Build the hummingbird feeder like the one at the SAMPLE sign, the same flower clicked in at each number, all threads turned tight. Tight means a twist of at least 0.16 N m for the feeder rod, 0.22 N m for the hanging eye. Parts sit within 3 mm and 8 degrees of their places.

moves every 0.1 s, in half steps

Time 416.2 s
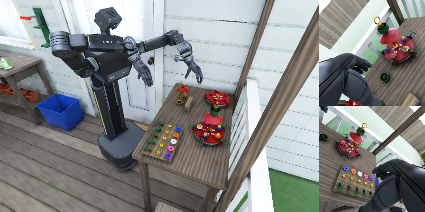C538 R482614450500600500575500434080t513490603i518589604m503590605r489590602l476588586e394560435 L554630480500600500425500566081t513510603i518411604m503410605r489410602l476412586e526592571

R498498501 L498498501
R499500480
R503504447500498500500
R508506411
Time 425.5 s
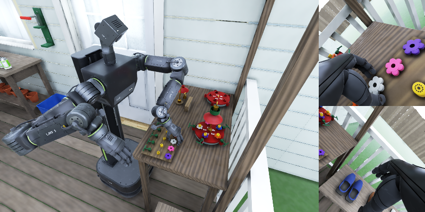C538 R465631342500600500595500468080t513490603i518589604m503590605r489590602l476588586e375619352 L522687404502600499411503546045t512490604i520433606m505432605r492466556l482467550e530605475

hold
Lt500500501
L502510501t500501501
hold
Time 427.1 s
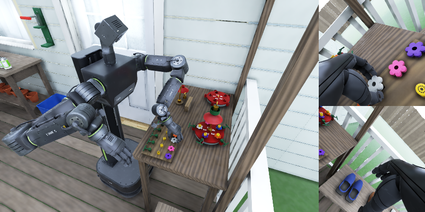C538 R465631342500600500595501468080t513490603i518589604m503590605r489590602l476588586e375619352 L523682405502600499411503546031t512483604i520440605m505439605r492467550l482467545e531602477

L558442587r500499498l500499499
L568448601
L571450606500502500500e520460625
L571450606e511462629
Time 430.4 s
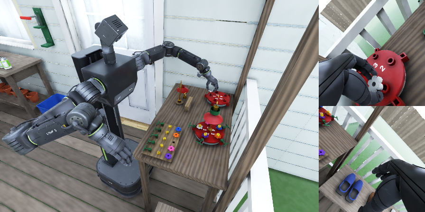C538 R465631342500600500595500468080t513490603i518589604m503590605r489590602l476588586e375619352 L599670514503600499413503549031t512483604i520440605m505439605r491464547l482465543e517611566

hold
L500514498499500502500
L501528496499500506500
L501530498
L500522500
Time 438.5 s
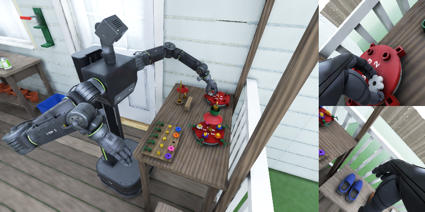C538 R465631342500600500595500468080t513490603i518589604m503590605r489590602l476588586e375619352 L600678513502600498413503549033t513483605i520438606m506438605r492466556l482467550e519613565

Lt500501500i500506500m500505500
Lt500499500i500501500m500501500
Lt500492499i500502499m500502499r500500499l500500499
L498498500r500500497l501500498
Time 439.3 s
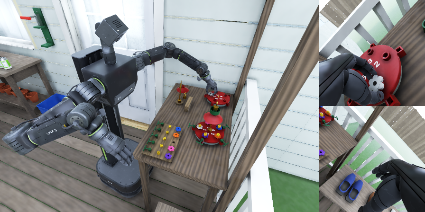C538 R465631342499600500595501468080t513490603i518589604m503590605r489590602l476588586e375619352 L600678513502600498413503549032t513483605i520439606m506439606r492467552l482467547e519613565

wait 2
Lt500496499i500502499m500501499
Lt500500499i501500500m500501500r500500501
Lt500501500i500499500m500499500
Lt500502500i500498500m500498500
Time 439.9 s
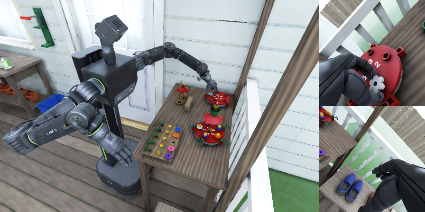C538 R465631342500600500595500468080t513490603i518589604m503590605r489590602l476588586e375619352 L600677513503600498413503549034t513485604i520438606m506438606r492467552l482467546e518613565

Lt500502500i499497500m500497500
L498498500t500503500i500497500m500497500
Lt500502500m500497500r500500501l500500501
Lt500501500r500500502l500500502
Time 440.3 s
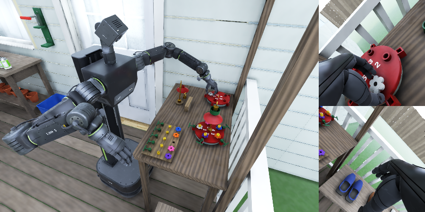C538 R465631342500600500595500468080t513490603i518589604m503590605r489590602l476588586e375619352 L600677513503600498413503549040t512487604i520435606m506435606r492467552l482467547e518613565

L492484494r500500503l500500502
L480460478t500499500m500500499r500500502l500500502
L458448455500502500500
L433456428500504500500r500499501l500500502
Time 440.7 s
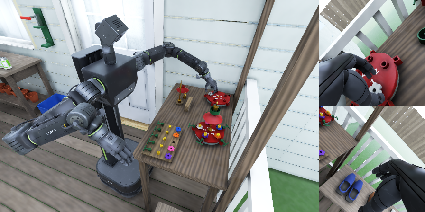C538 R465631342500600500595501468080t513490603i518589604m503590605r489590602l476588586e375619352 L595671508503600498413503549040t512487604i520435606m506434605r492467555l482467549e517612566

L415468408500506500500
L409476397500506500500e503488495
L406476393498506500500e513484486
L406476393498508500500e521480476
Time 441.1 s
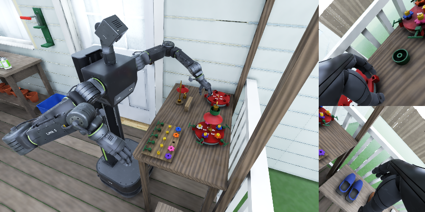C538 R465631342499600500595501468080t513490603i518589604m503590605r489590602l476588586e375619352 L579666490503600498415504552039t512486604i520435606m506434605r492466555l482467550e517610566

L404478394498508500500
L404480394500506500500
L404482394498506500500
L406486393498506500500
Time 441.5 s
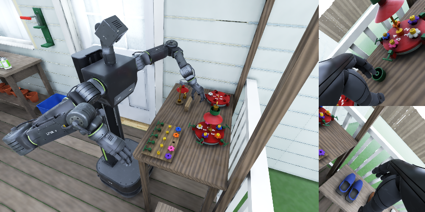C538 R465631342500600500595500468080t513490603i518589604m503590605r489590602l476588586e375620352 L562663470504600498417505556039t512486604i520435606m506434605r492466555l482467550e523607559

L406490393498508500500
L406492393500508500500e553472405
L404494394498508500500e550472393
L404498396498506500500e545474382
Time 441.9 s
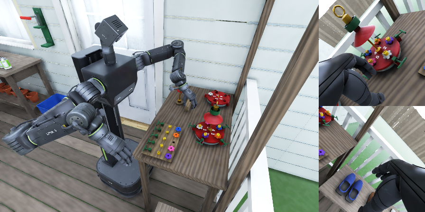C538 R465631342500600500595500468080t513490603i518589604m503590605r489590602l476588586e375619352 L545661451504600497420505559039t512486604i520435606m506434605r492466555l482467550e533602542

L404510396498506500500e540490371
L409524397498506500500e532498360
L409536399498506500500e519492351
L412544402498506500500e503486343
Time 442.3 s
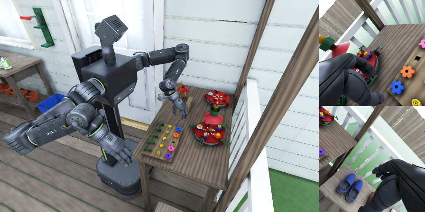C538 R465631342499600500595501468080t513490603i518589604m503590605r489590602l476588586e375619352 L529666431504600497422505562039t512486604i520435606m506434605r492466555l482467550e539600517

L410546403498508499500e487480338
L413548404e473484340
L419544413500506498500e468502360
L432538426e468518388
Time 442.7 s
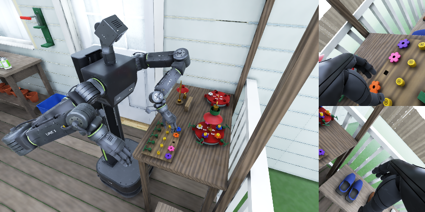C538 R464631342500600500595500468080t513490603i518589604m503590605r489590602l476588586e375619352 L514675414505600497424506565039t512486604i520435606m506434605r492466555l482467550e535598489

L452526448498504500500e479522431
L475514475
L490504494
hold
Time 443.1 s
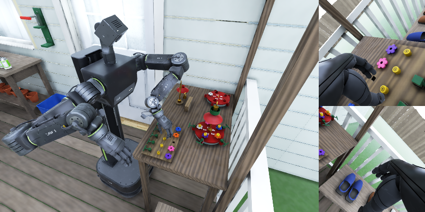C538 R465631342500600500595500468080t513490603i518589604m503590605r489590602l476588586e375619352 L509678409504600496425506565039t512486604i520435606m506434605r492466555l482467550e532601480

hold
hold
hold
hold
L503500505
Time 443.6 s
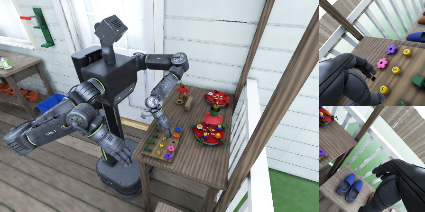C538 R465631342500600500595500468080t513490603i518589604m503590605r489590602l476588586e375619352 L509677409504600496425506566039t512486604i520435606m506434605r492466555l482467550e532601480

hold
hold
hold
hold
L499516502t500495500i500506500m500504501
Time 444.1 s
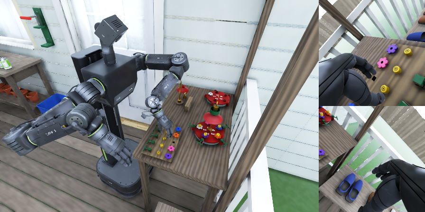C538 R465631342500600500595500468080t513490603i518589604m503590605r489590602l476588586e375619352 L510678409504600496425506566039t512486604i520435606m506434605r492466555l482467550e532601480

L497532503
L499542502m500505500
L499540502t500497499i500503499m500502499l500500499
L499526502t500494499i500503499m499503499r500500498l501500498
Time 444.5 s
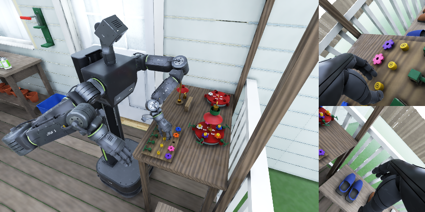C538 R465631342500600500595500468080t513490603i518589604m503590605r489590602l476588586e375619352 L509684409504600496425506566029t513481604i520441605m506439605r492466555l482467550e532606479

L499512502t500499500i500499500m500501500r500501500l501500500
Lt500501501r500500501l500500501
hold
hold
Lt500497500i500503500m500503500
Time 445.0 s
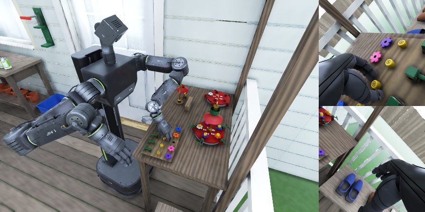C538 R465631342500600500595500468080t513490603i518589604m503590605r489590602l476588586e375619352 L509686409504600496425506566028t512481605i520440605m506440605r492466556l482467550e532607478

Lt500494500i500509500m500508500
Lt500494500i500511500m500510500
Lt500495500i500506500m500505500
Lt500495500i500504500m500504500
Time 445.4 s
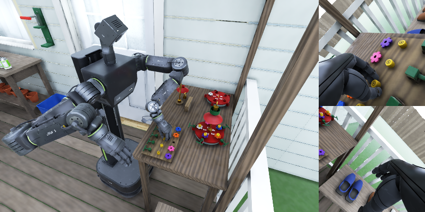C538 R465631342500600500595500468080t513490603i518589604m503590605r489590602l476588586e375619352 L509686409504600496425506566013t513475605i520450606m506449605r492466556l482467550e532607478

Lt500498499m500501499
Lt500494498i499504499m499503499r500500498l500500499
Lt501491497i499505498m499504498l501500498
L499494504i499504498r500500497e497490497
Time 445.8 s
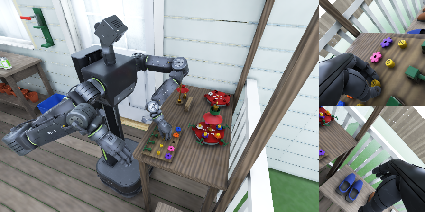C538 R465631342500600500595500468080t513490603i518589604m503590605r489590602l476588586e375619352 L509686409504600496425506566010t513473604i520451605m505450605r492466554l482467549e532607478

L501472506i499505498m500505498l501500498
L510446514500502500500m500504499r500500498l501500498
L530428538500504500500r500500498l500500498
L553422565500506500500r500500498l500500498e522438600
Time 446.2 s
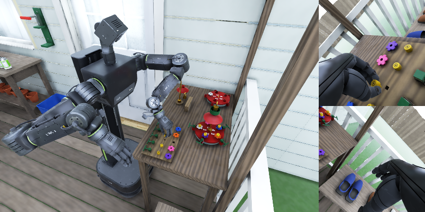C538 R464631342500600500595500468080t513490603i518589604m503590605r489590602l476588586e375619352 L511678412504600496425506566009t513473604i520452605m505451605r492466552l483467547e534601483

L570422582500508500500e521436627
L575422589502508500500t500491498r500500498l500500498e512438639
L576428592502508500500e501450646
L579438596502508500500r499500498l500499498e492466650
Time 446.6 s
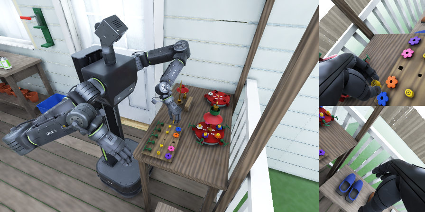C538 R465631342500600500595500468080t513490603i518589604m503590605r489590602l476588586e375619352 L525664427505600495429506570009t512473604i520452605m505451605r492466550l482467545e536590507

L582460599500510500500e484486652
L587484604500510500500e480520653
L590500608500510500500r500499499l500499499e475552648
L591506609500510500500e466568638
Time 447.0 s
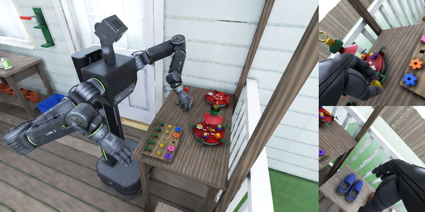C538 R464631342500600500595500468080t513490603i518589604m503590605r489590602l476588586e375619352 L540660444504600495433506574009t512473605i520452605m505451605r491466548l482466543e533592535

L590506608502510500500e457562628
L590506608502510500500e452556607
L590506608502510500500i499504499m500504498r500499499
L590506608500510498500
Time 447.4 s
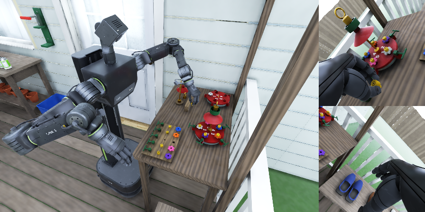C538 R465631342500600500595500468080t513490603i518589604m503590605r489590602l476588586e375619352 L557661464503600495438506578009t512473605i520451605m505451605r492465547l482465543e525603556

L590506606500510498500
L590504608501510498500
L590504608502510500500
L590504606502510500500
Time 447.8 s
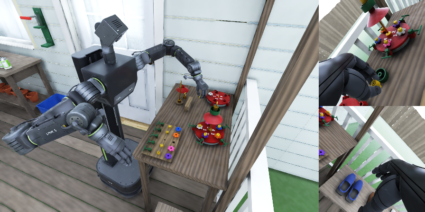C538 R465631342500600500595500468080t513490603i518589604m503590605r489590602l476588586e375619352 L573662483503600495443506582009t512473605i520451605m505451605r492465547l482465543e518608565

L590506606501510498500
L590506606501510498500
L588506606500510498500
L585506601500510498500
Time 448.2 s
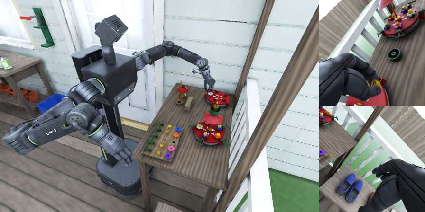C538 R465631342500600500595500468080t513490603i518589604m503590605r489590602l476588586e375619352 L590663502503600494448506585009t512473605i520451605m505451605r492465547l482465543e517610566

L567520578501508498500
L543532551
L518528524
L506514509
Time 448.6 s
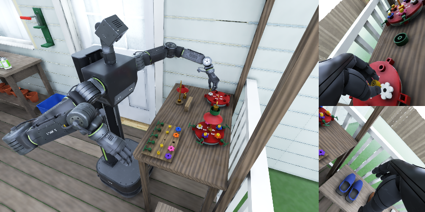C538 R465631342500600500595500468080t513490603i518589604m503590605r489590602l476588586e375619352 L600668513503600494452506587009t512473605i520451605m505451605r492465547l482465543e521612562

hold
hold
hold
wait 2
L496498499
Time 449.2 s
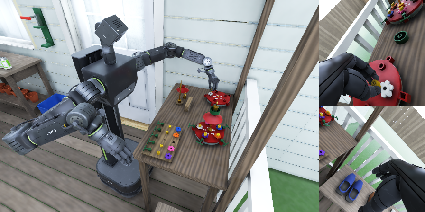C538 R465631342500600500595500468080t513490603i518589604m503590605r489590602l476588586e375619352 L600669513503600495452506587009t512473605i520451605m505451605r492465547l482465543e521612562

L495498497
hold
hold
hold
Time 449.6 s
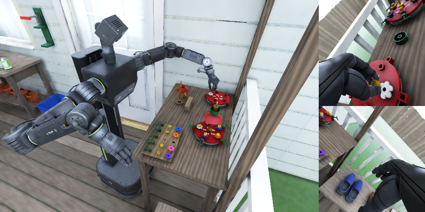C538 R465631342500600500595500468080t513490603i518589604m503590605r489590602l476588586e375619352 L600668513503600495452506587009t512473605i520451605m505451605r492465547l482465543e521612562

L496510501496502499500
L495522503491502496500
L497526503
L497520503
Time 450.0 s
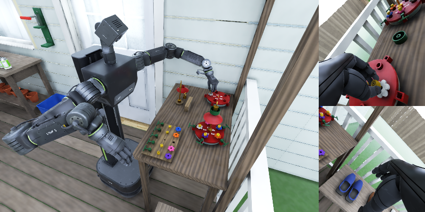C538 R465631342500600500595500468080t513490603i518589604m503590605r489590602l476588586e375619352 L599672513505599491452510587009t512473605i520451605m505451605r492465547l482465543e520613563

L498510500
L498504500
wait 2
L498498500
L498500500
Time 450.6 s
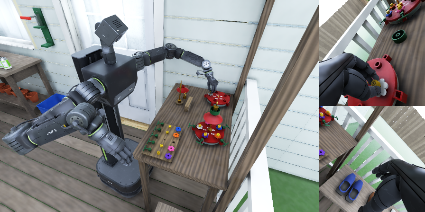C538 R465631342500600500595500468080t513490603i518589604m503590605r489590602l476588586e375619352 L599673513505599491452510587009t512473605i520451605m505451605r492465547l482465543e521614563

L498506500
L498514500
L498512500
hold
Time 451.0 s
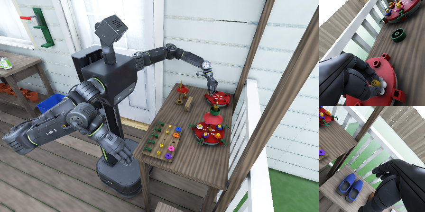C538 R465631342500600500595500468080t513490603i518589604m503590605r489590602l476588586e375619352 L599675513505599491452510587009t512473605i520451605m505451605r492465547l482465543e521614562

hold
hold
Lt500496498i500502499m500502499
Lt500499500i500501500m500501500
Lt500501500i500499500m500499500
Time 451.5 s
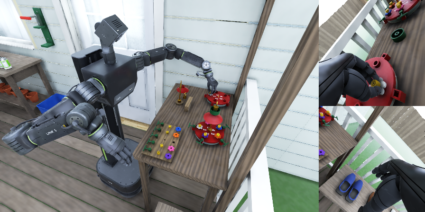C538 R465631342500600500595500468080t513490603i518589604m503590605r489590602l476588586e375619352 L599675513505599491452510587010t512473604i520451605m505450605r492465547l482465543e521614562

L498500500t500502500i500498500m500498500
Lt500503500i500498500m500498500
Lt500504500i500497500m500497500
Lt500510501i500491500m500492500r500500502l500500502
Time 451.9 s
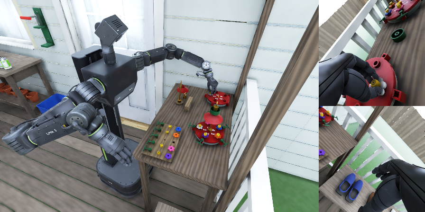C538 R465631342500600500595500468080t513490603i518589604m503590605r489590602l476588586e375619352 L599675513505599491452510587014t512474604i520448606m505447605r492465547l482465543e521614562

L499500502t501517500i500486500m500487500r500501503l500501503
Lt501521500i500487500m500487500r500501506l500502505
Lt501513500l500500503
Lt500502500l500500503
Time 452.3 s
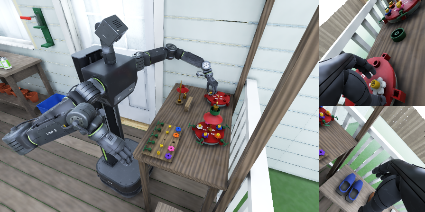C538 R465631342500600500595500468080t513490603i518589604m503590605r489590602l476588586e375619352 L599675513505599491452510587047t513493604i520434606m505433605r492466552l482467547e521615562

Lt500497500r500500502
Lt500496500
Ll501500501
L491486490500498500500r500500501
L478468470500496500500
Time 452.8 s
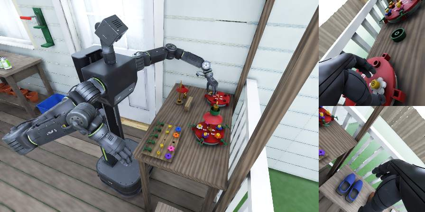C538 R465631342500600500595500468080t513490603i518589604m503590605r489590602l476588586e375619352 L599675513505599491452510587044t513489604i520433606m505432605r492466555l482467549e521614562

L459458442500492500500l500501501
Re500498498 L442462413500488500500e487478514
L429470394500486502500
L425474387500486502500
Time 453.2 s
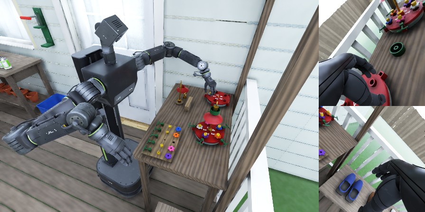C538 R465631342500600500595500468080t513490603i518589604m503590605r489590602l476588586e375619352 L590669499505600492446510584044t513489604i520433606m505432605r492466555l482468550e518611565

L422476385500486502500
L424476385500486502500
L422478385500486502500
L423478387500486502500e537468450
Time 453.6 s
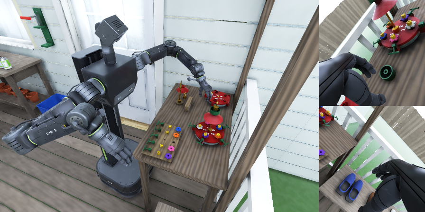C538 R465631342500600500595500468080t513490603i518589604m503590605r489590602l476588586e375619352 L577665478505600494439508579044t513489604i520433606m505432605r492466555l482468550e521607561

L423478387500486500500e541466440
L425478387500486500500e544466429
L424478385499486502500e547470414
L425478387499486502500e546470402
